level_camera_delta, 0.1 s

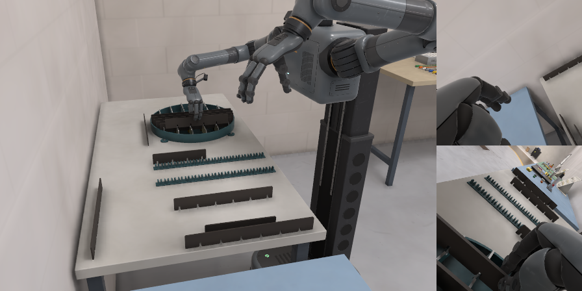R -98 628 1589, 0 100 -6, 30 -6 -95, 0, tips 17 40 123, 24 55 125, 6 54 125, -13 42 56. L 109 271 844, 0 100 -1, 91 1 41, 96, tips 17 13 122, 29 -106 123, 6 -107 125, -18 -107 121. Base. Camera 725, 0 44 90, 100 0 0

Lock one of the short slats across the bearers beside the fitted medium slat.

R500504500500500500500t504527487i499486494m500487493r500500500 L500500500
